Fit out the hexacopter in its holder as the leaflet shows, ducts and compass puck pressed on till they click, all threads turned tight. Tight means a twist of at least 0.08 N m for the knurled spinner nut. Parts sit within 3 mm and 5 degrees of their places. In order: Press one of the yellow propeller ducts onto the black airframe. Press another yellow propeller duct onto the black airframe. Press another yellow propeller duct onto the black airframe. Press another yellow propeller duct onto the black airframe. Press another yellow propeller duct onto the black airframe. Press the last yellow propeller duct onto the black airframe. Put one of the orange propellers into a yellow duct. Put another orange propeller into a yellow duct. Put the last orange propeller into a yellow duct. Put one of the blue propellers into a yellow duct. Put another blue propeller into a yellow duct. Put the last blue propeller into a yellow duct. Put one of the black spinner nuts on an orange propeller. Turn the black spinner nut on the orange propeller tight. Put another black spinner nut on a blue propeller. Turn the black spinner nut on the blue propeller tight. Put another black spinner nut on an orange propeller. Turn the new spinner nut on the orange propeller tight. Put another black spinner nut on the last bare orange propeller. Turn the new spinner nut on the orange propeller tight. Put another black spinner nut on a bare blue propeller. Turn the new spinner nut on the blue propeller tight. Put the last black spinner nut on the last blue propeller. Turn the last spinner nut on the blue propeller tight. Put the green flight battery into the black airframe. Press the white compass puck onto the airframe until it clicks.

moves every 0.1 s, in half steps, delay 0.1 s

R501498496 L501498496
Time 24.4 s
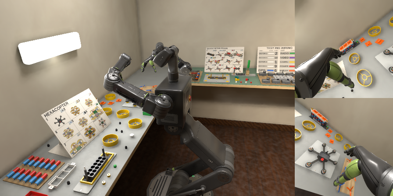C523 R495621691501600500407501536096t515488623i521606624m504606625r487607622l472604602e573623691 L434623627500600500593500464096t515512623i521394624m504394625r487393622l472396602e443591543

hold
R500498498
R498500498500502500500
R496502497
R496504499500504500500
R494506499
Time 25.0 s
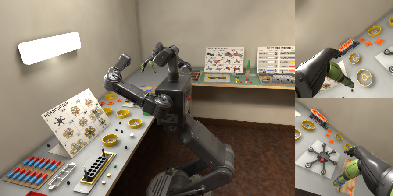C523 R494622691501600500407501537096t515488623i521606624m504606625r487607622l472604602e573622691 L434623627500600500593500464096t515512623i521394624m504394625r487393622l472396602e443591543

R492508499498506500500
R490508498498508500500e493506503 Le502500502
R490510498500506500500
R488510498500508500500
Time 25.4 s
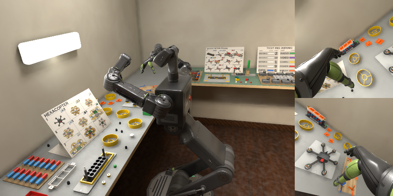C523 R492624691501600499409501541096t515488623i521606624m504606625r487607622l472604602e572622692 L434623627500600500593500464096t515512623i521394624m504394625r487393622l472396602e443591543

R486514497498508500500e493506503 Le501500504
R486514497498508500500e491512502
R484514497500508500500e489508504 Le502498502
R484514497500508500500e493508503
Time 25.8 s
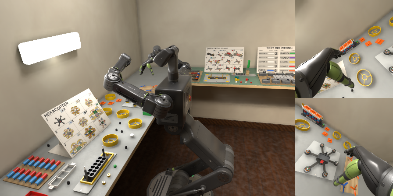C523 R489628691501600497412502547096t515488623i521606624m504606625r487607622l472604602e571623692 L434623627500600500593500464096t515512623i521394624m504394625r487393622l472396602e442591543

R484512497500508500500e491504502 Le504500503
R484516497500510500500e493498503
R484514497500510500500e496498501
R485514495500508500500e498494500 Le502496502
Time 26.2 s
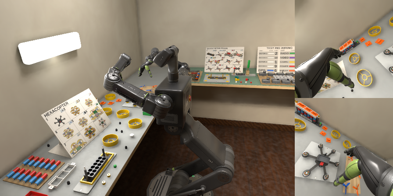C523 R486632691501600497415502553096t515488623i521606624m504606625r487607622l472604602e569624693 L434623627500600500593500464096t515512623i521394624m504394625r487393622l472396602e443591543

R485514495500508500500e500494500
R488512498502508500500e500496500 Le501506504
R488514498502508500500e498496500
R490512498502508500500e498498500
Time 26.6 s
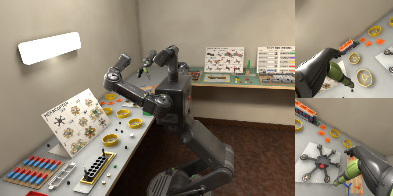C523 R483635691501600498418502558096t515488623i521606624m504606625r487607622l472604602e567623693 L434623627500600500593500464096t515512623i521394624m504394625r487393622l472396602e443591543

R491512496502506500500e500494500 Le504496503
R493510497502506500500e500494498
R494508497502506500500e500498500
R494510497502506500500e502494500 Le504498503
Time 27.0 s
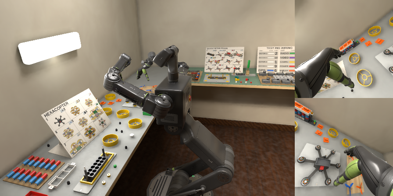C523 R480638691501600499422501562096t515488623i521606624m504606625r487607622l472604602e567622693 L434623627500600500593500464096t515512623i521394624m504394625r487393622l472396602e443591543

R494508499e502494498
R496502499500504502500e502496498
R498504498500504500500
R498504498
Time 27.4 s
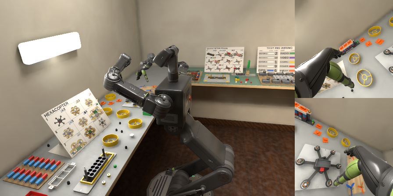C523 R479640692500600499424501565096t515488623i521606624m504606625r487607622l472604602e566621693 L434623627500600500593500464096t515512623i521394624m504394625r487393622l472396602e443590543

R498502498502502500500
hold
hold
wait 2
R503496496
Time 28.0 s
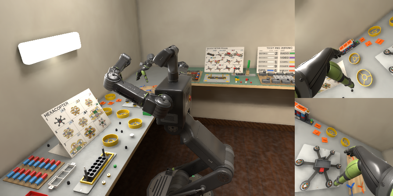C523 R479641692500600500424500566096t515488623i521606624m504606625r487607622l472604602e566621693 L434623627500600500593500464096t515512623i521394624m504394625r487393622l472396602e443590543

R503494494
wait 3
Ri500501500
Rt500495498i500507497m500503498r500501499
Rt498486493i500515491m500511494r500507496l500503498
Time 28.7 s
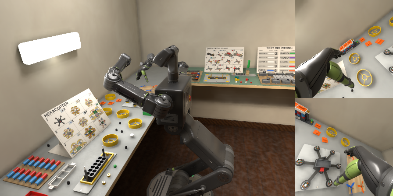C523 R479641691500600500424500566096t515488623i521606624m504606625r487607622l472604602e566621693 L434623627500600500593500464096t515512623i521394624m504394625r487393622l472396602e443590543

Rt500480487i500521486m500518488r500514492l500508495
Rt500482487i500515488m500519486r500515490l498515487
Rt501489490i500510490m500513489r500515488l498516485
Ri500505495r500511490
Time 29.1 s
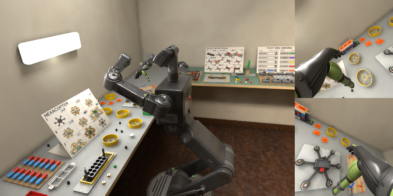C523 R479641691500600500424500566096t515466610i521626611m504626612r487622612l471616593e566621693 L434623627500600500593500464096t515512623i521394624m504394625r487393622l472396602e443590543

Rr500507494l499506493
hold
R498500489t500506506i500491508m500491508r500491508l502493508 L500498490
R487504471t500512510i500488510m500488510r500488510l502491510 L496502467500498500500e486510477
